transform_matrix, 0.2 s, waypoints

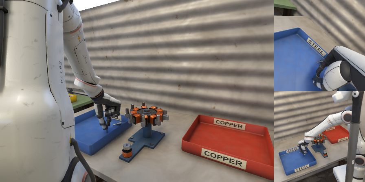R 461 412 55, 0 -1 -100, 94 34 0, 5, tips 21 47 177, 23 84 179, 9 64 89, -15 61 79, -31 60 72. Base. Camera 33 -207 414, 71 66 -24, 67 -74 -3
matrix: -0.344 0.939 -0.002 0.461 0.939 0.344 -0.008 0.412 -0.007 -0.004 -1.000 0.055; gripper: 0.005; thumb: 0.021 0.047 0.177; index: 0.023 0.084 0.179; middle: 0.009 0.064 0.089; ring: -0.015 0.061 0.079; little: -0.031 0.060 0.072
base: 0.000 0.000 0.000

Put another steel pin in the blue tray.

matrix: -0.344 0.939 -0.002 0.461 0.939 0.344 -0.007 0.413 -0.006 -0.005 -1.000 0.060; gripper: 0.010; thumb: 0.021 0.044 0.177; index: 0.022 0.088 0.179; middle: 0.009 0.065 0.094; ring: -0.015 0.060 0.081; little: -0.031 0.059 0.074
base: 0.000 -0.001 -0.001
